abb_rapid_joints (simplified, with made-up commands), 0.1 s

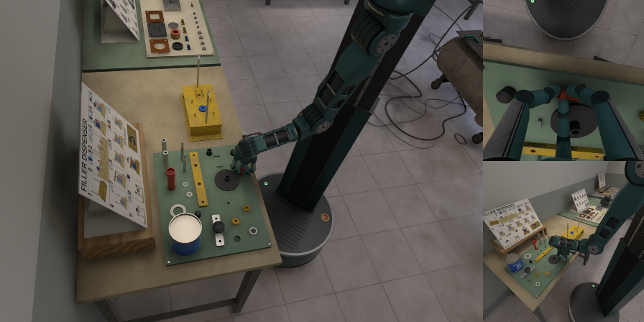R joints 36 7 74 -35 -101 -61, 282 -224 790, 0 0 -100, 91 41 0, 12, tips 0 -15 153, 12 7 153, -13 7 152. Torso joints 797. Base. Camera 1084 73 1974, -56 -22 -80, -51 85 13
MoveAbsJ [36.2,7.0,73.8,-34.6,-101.0,-60.7], v10, fine, tool0;
g_MoveTo 12.4;
Set_thumb [0.0,-14.6,152.5];
Set_index [12.1,7.0,152.6];
Set_middle [-12.9,7.4,152.4];
Set_torso [796.8];
Set_base [0.0,0.0,0.0];

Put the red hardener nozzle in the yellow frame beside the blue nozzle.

MoveAbsJ [36.2,6.7,75.5,-34.8,-102.1,-61.5], v80, fine, tool0;
g_MoveTo 0.0;
Set_thumb [0.0,-12.4,152.2];
Set_index [9.2,5.5,151.2];
Set_middle [-9.8,5.9,151.0];
